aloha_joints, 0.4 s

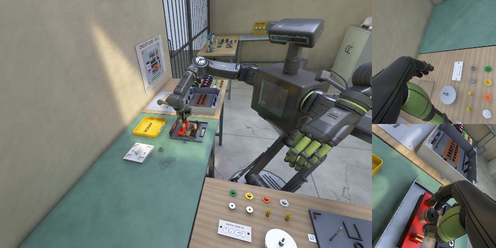R joints 106 30 -121 80 104 -108 172, 480 -275 929, 0 0 -100, -63 -78 0, 35, tips 15 22 124, 24 72 125, 6 72 125, -10 40 66, -22 39 60. L joints 107 85 -56 120 96 -103 35, 337 372 1172, 0 0 -100, -100 0 0, 96, tips 15 12 123, 21 -106 124, 4 -106 125, -13 -107 122, -28 -104 102. Torso joints 385. Base. Camera 737 584 1537, -25 -78 -58, -93 36 -8
[1.872, 1.491, -0.978, 2.102, 1.676, -1.799, 0.615, 1.00, 0.015, 0.012, 0.123, 0.021, -0.106, 0.124, 0.004, -0.106, 0.125, -0.013, -0.107, 0.122, -0.028, -0.104, 0.102, 1.854, 0.522, -2.107, 1.391, 1.810, -1.880, 2.996, 0.36, 0.015, 0.022, 0.124, 0.024, 0.072, 0.125, 0.006, 0.072, 0.125, -0.010, 0.040, 0.066, -0.022, 0.039, 0.060, 0.385, 0.000, 0.000, 0.000]

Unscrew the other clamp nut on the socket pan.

[1.871, 1.491, -0.978, 2.101, 1.675, -1.798, 0.614, 1.00, 0.015, 0.012, 0.123, 0.021, -0.106, 0.124, 0.004, -0.106, 0.125, -0.013, -0.107, 0.122, -0.028, -0.104, 0.102, 1.858, 0.525, -2.106, 1.404, 1.795, -1.874, 2.977, 0.24, 0.015, 0.029, 0.124, 0.024, 0.065, 0.125, 0.006, 0.065, 0.125, -0.010, 0.040, 0.066, -0.021, 0.039, 0.060, 0.385, 0.000, 0.000, 0.000]
